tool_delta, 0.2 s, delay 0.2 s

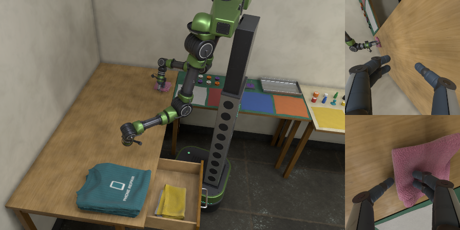R -33 1328 1881, 3 98 20, 33 -20 92, 38, tips 0 -27 144, 12 29 146, -12 29 146. L -185 1236 1229, 16 56 82, -40 79 -46, 51, tips 0 35 145, 12 -34 147, -12 -33 146. Base. Camera 2113, 3 65 76, 100 -5 0

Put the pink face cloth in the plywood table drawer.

R499506502498500500493t500502501i500496500m500495500 L500500500500500500501t500500500i500500500m500500500 B500500500
